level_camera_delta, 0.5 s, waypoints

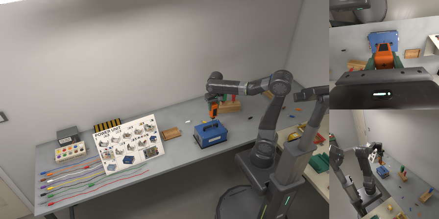R 228 1137 1239, 1 100 0, -94 1 -33, 42. Base. Camera 1470, -5 67 74, 100 8 0

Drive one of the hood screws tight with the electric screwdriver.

R433524453499500501490 B500500500
